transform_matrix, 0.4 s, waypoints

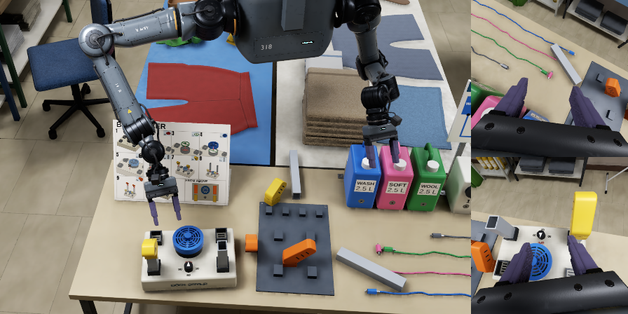R 428 -451 1084, 66 7 -75, 11 -99 0, 59. L 391 251 1156, 62 5 -79, 8 -100 0, 70. Base. Camera 1525 -464 2383, -71 14 -69, 20 98 0
right matrix: 0.747 0.110 0.655 0.428 0.083 -0.994 0.072 -0.451 0.659 0.000 -0.752 1.084; gripper: 0.059
left matrix: 0.784 0.084 0.615 0.391 0.063 -0.996 0.055 0.251 0.618 -0.004 -0.786 1.156; gripper: 0.070
base: 0.000 0.000 0.000

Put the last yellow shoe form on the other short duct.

right matrix: 0.666 0.529 0.527 0.385 0.413 -0.849 0.330 -0.363 0.622 -0.003 -0.783 1.062; gripper: 0.070
left matrix: 0.784 0.084 0.616 0.391 0.063 -0.996 0.055 0.251 0.618 -0.004 -0.786 1.156
